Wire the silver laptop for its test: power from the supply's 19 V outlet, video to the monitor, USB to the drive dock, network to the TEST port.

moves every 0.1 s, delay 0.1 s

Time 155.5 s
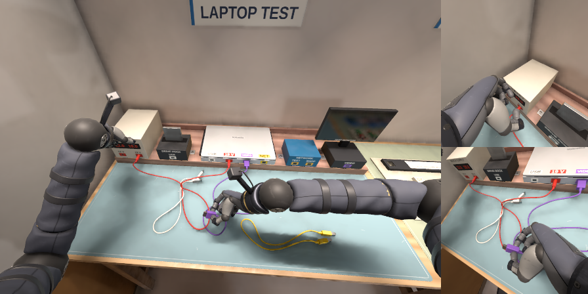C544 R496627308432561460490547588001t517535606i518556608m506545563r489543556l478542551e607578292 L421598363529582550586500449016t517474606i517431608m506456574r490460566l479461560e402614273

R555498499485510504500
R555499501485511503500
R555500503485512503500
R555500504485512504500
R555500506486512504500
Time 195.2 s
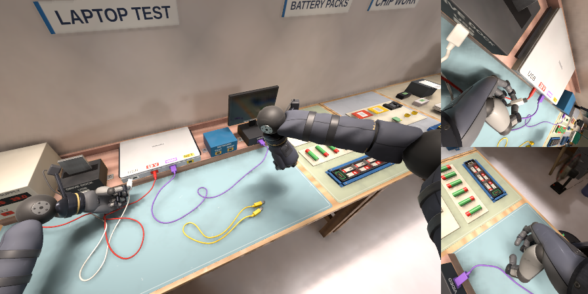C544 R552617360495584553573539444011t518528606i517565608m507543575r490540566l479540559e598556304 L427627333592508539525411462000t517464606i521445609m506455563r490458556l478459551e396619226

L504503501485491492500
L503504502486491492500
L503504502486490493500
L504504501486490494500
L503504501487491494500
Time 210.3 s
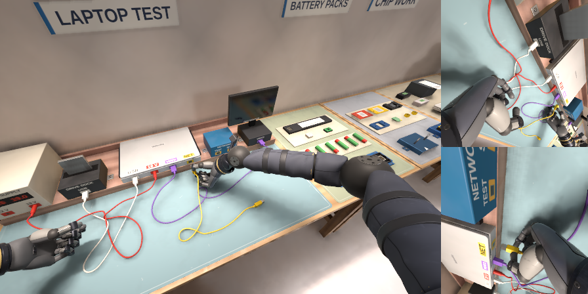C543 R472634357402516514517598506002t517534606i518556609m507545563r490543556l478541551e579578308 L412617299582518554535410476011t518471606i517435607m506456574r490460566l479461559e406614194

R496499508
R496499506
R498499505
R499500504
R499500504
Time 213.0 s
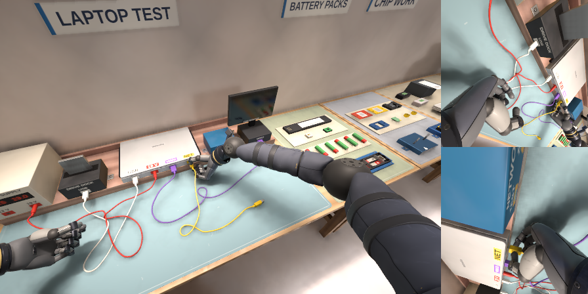C543 R468634365402516512516599500001t516535606i518557609m507545563r490543556l478541551e570581309 L412617299582518554536410476011t518471606i517435607m506456574r490460566l479461559e406614195

R499498507
hold
L500500501
Rt504522486
R500499503t503516490i503484488m500499503r500499502l500500501
R500500501t502504497i501498495m500499506r500499504l501499503
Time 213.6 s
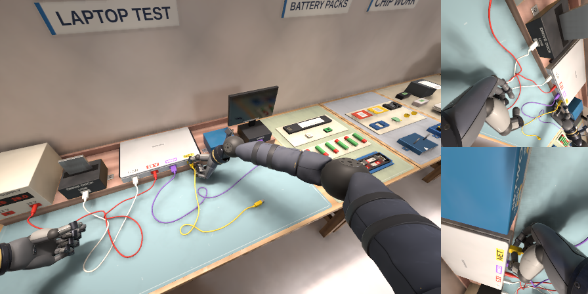C543 R468634366402516512516599500001t516535606i519557609m507545563r490543556l478541551e569581309 L412617299582518554535410476011t518471606i517435607m506456574r490460566l479461559e406614195

Rt501494500i499508498m500498508r500496507l501498507
Rt500492501i498510499m499500506r500498508l500499504
R501500501500500499500t501491502i498510500m499500506r500499507
Rt500496500i498509500m500499505r499501506l500500502
R504502501i498508501m500500505
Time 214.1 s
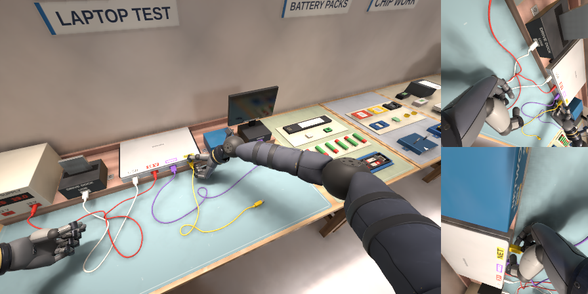C543 R468633366402516512516599501011t517528607i518563607m506544571r490540564l478540556e570580310 L412617299582518554535410476011t518471606i517435607m506456574r490460566l479461559e406614195

R509501502t500501500
R515498503t500501500i499506501m500500503l500500501
R521493502500501499500i499505500m500500501
R521482499502503497500i499503500m500500499r501500499
R516472495503505495500i500498500m500500498r501500498l501499501
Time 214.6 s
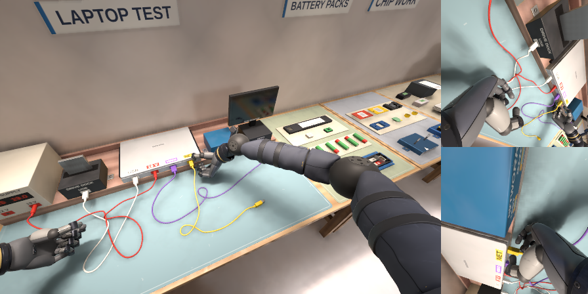C544 R474631366402517513518598500015t517527606i517571608m506544576r489541568l478540559e575578309 L412617299582518554535410476011t518471606i517435607m506456574r490460566l479461559e406614194

R510470490503507491500i501495500e514454506
R507474486503510488500e507450506
R509482484503512487500
R514493482502512487500i500499500
R517502481500513487500
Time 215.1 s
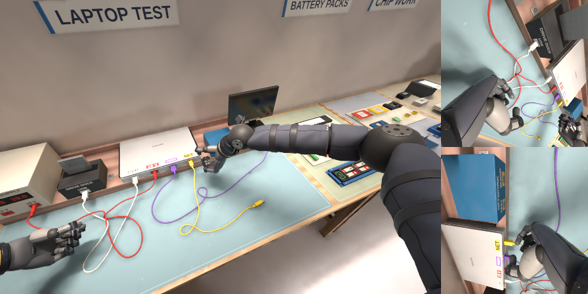C543 R480619361410532528534594502013t517527606i518567608m506544574r490541566l479539560e582557311 L412617299582518554535410476011t518471606i517435607m506456574r490460566l479461559e406614194

R518507481499513487500
R518510481499513486500
R518512481498513486500
R518512481497512486500
R519510482496512486500e486491503
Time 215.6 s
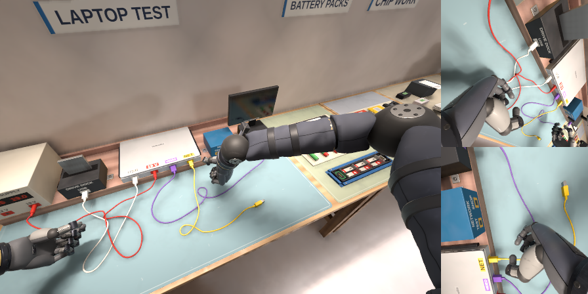C543 R491623351429553547556582491013t517528606i517567608m506544574r490541566l479539560e579548311 L412617299582518554535410476011t518471606i517435607m506456574r490460566l479461559e406614194

R520507482496512486500e485490503
R520505482495512486500e487490502
R520504482495511486500
R520503483495511486500
R520500484495511486500
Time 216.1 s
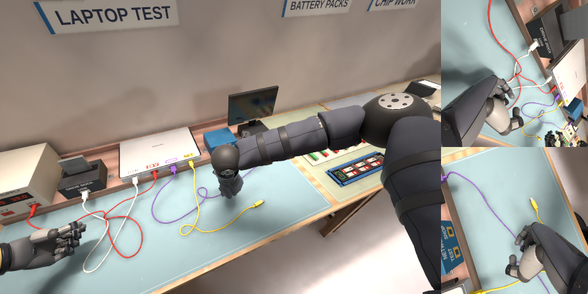C543 R502628342457572555571565472013t517528606i517567608m506544574r490541566l479539560e573543313 L412617299582518554535410476011t518471606i517435607m506456574r490460566l479461559e406614194

R521500483494511485500
R521499483494510485500
R521498484494510485500
R521498486494510486500
R520500487494510486500
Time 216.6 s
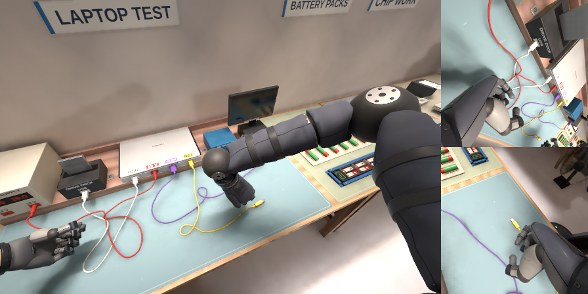C543 R515628333488584552578540452013t517528606i517567608m506544574r490541566l479539560e566541313 L412617299582518554535410476011t518471606i517435607m506456574r490460566l479461559e406614194

R519503487494509485500
R517506488493509485500
R515508491494508487500
R513510494495507488500
R510512497496505490500
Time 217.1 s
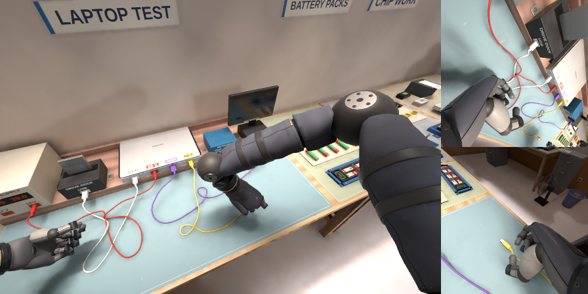C543 R526630326519589542576514436013t517528606i517567608m506544574r490541566l479539560e561544314 L412617299582518554535410476011t518471606i517435607m506456574r490460566l479461559e406614194

R507514498496504492500
R504513499498503495500
R502511500499502497500
R501506501499501498500
hold
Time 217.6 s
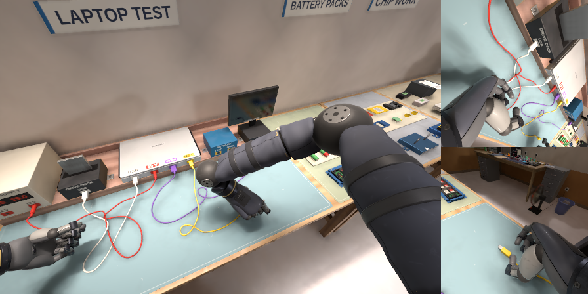C544 R530636325533588535572501431013t517528606i517567608m506544574r490541566l479539560e556551315 L412617299582518554535410476011t518471606i517435607m506456574r490460566l479461559e406614194

hold
hold
R502503502
R504507504
R506512506501500501500
R506514507
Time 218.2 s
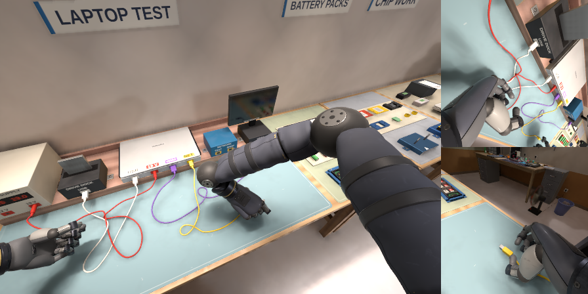C543 R530638326534588534572500430013t517528606i517567608m506544574r490541566l479539560e555552315 L412617299582518554535410476011t518471606i517435607m506456574r490460566l479461559e406614194

R505515505
R503513502e501513500
R501510500e504513499 Le500500500
R501506500e505511499
R501503500
